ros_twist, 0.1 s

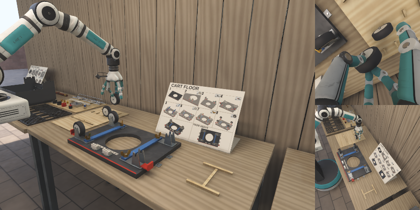R 684 -42 173, 0 1 -100, 100 0 0, 18, tips 0 -18 146, 89 -29 145, 6 15 144, -6 15 144, -89 -29 145. Base. Camera -150 -1007 464, 77 57 -28, 60 -80 1

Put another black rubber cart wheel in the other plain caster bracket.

twist: {linear: {x: -0.057, y: -0.276, z: 0.000}, angular: {x: 0.00, y: 0.00, z: 0.00}}
gripper: {position: 0.003}
thumb: {thumb_x: 0.000, thumb_y: 0.000, thumb_z: 0.000}
index: {index_x: 0.000, index_y: 0.000, index_z: 0.000}
middle: {middle_x: 0.000, middle_y: 0.000, middle_z: 0.000}
ring: {ring_x: 0.000, ring_y: 0.000, ring_z: 0.000}
little: {little_x: 0.000, little_y: 0.000, little_z: 0.000}
cmd_vel: {linear: {x: 0.000, y: 0.000}, angular: {z: 0.00}}
